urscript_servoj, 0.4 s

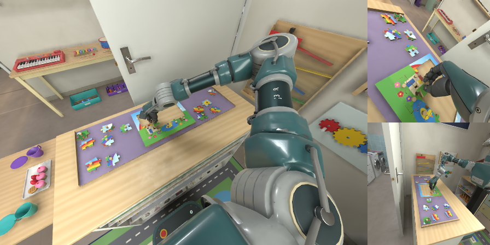R joints 108 51 -125 116 58 -43 60, 529 -120 64, -2 0 -100, 93 37 -2, 3, tips 15 38 125, 24 57 125, 6 56 126, -10 42 61, -22 40 55. Torso joints 623. Base. Camera 117 -44 541, 53 -33 -78, -53 -85 0
servoj([1.8893, 0.8869, -2.1734, 2.0244, 1.0181, -0.7439, 1.0441])
rq_move(247)
set_thumb([0.015, 0.038, 0.125])
set_index([0.024, 0.057, 0.125])
set_middle([0.006, 0.056, 0.126])
set_ring([-0.010, 0.042, 0.061])
set_little([-0.022, 0.040, 0.055])
set_torso([0.623])
set_base([0.000, 0.000, 0.0000])

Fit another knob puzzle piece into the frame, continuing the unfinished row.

servoj([1.8336, 0.9243, -2.1481, 1.9727, 1.0950, -0.6643, 0.8229])
rq_move(255)
set_thumb([0.015, 0.044, 0.123])
set_index([0.024, 0.054, 0.124])
set_middle([0.006, 0.053, 0.125])
set_little([-0.021, 0.040, 0.055])
set_base([0.000, 0.000, 0.0001])
